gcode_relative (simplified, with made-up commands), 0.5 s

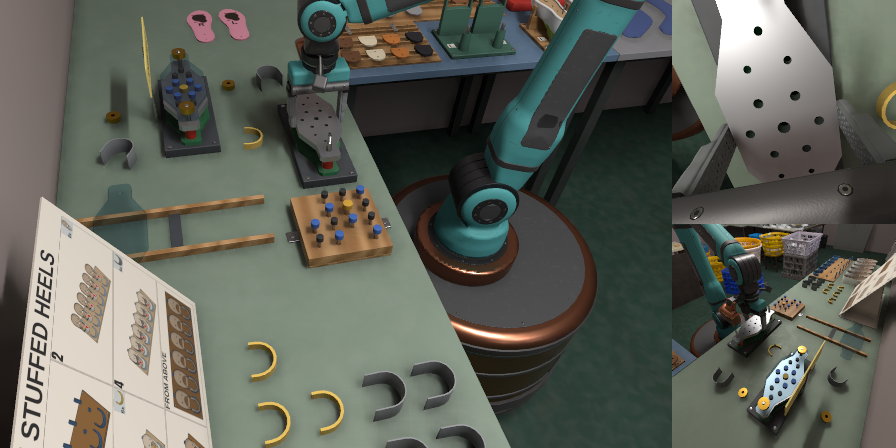R 453 -62 831, 0 0 -100, 100 6 0, 88. Camera 650 865 1512, -19 -67 -72, -98 20 7

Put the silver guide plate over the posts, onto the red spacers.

G91 G1 X0.7 Y0.0 Z-0.7 A0.0 B0.0 C0.0 S102.9
